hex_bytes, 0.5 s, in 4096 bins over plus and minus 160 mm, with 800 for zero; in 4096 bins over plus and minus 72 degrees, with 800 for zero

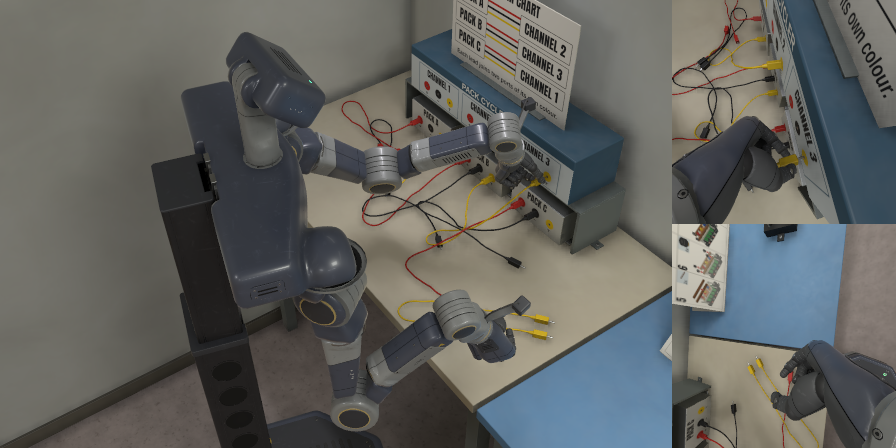R 250 1236 998, 29 44 85, 34 78 -52, 13, tips 16 27 124, 15 67 125, 7 43 74, -10 40 66, -22 39 59. L 384 1238 1424, 71 70 -6, 48 -54 -69, 3, tips 17 -33 124, 16 -57 125, 7 -45 63, -10 -43 55, -22 -42 51. Base. Camera 2266, -4 69 72, 100 6 0

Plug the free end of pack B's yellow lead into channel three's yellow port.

7FE8017FB800800800DD280080080080080080080080080080080080080080080082F80281B8027FD7FFFFC8027C17E180C8367E7800800800800800800800800800800800800
